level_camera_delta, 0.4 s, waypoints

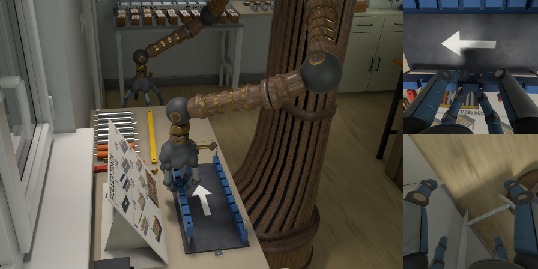R -286 1097 2116, 0 100 0, 44 0 -90, 195, tips 0 -110 179, 109 0 179, 0 109 179, -109 0 179. L -45 882 1147, 0 100 4, 83 2 -55, 23, tips 0 23 177, 21 3 177, -4 -19 177, -20 -4 177. Base. Camera 1753, 2 51 86, 100 -3 0

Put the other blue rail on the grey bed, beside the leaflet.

R500500500500500500500i500500500m500500500r500500500 L500509500500500500485t499489494i484488491m514513493r516514491 B500500500
